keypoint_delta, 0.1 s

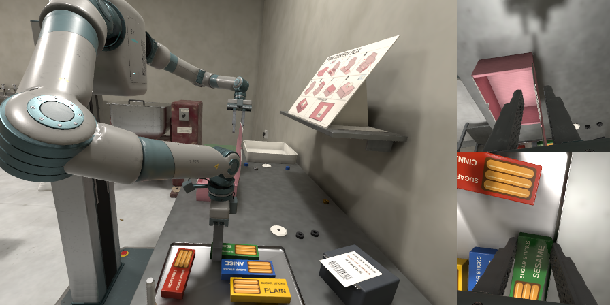R -5 437 512, 0 100 0, -1 0 100, 47. L 61 213 1132, -2 91 -42, 100 2 0, 30. Base. Camera 461, 2 28 96, 100 -6 0

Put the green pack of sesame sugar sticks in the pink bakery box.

R500491500500499503500500494 L500500500 B500500500
